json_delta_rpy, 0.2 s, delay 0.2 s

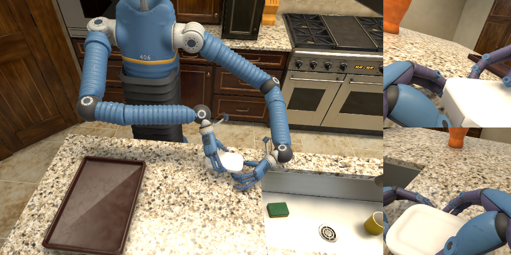R 590 461 67, 3 57 -82, 99 -10 -4, 94, tips 16 -12 144, 24 97 142, 6 97 142, -9 36 58. L 620 511 23, -5 -91 -41, -98 12 -15, 74, tips 15 26 139, 24 -65 143, 7 -61 143, -10 -107 137. Camera 1316 384 1024, -69 -7 -72, -10 99 0

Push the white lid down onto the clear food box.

{"right": {"position": {"x": 0.4, "y": -0.4, "z": 0.2}, "grip": 0.67, "thumb": {"thumb_x": 1.4, "thumb_y": -0.6, "thumb_z": 0.0}}, "left": {"position": {"x": -0.1, "y": -0.5, "z": 0.3}, "grip": 0.50}}
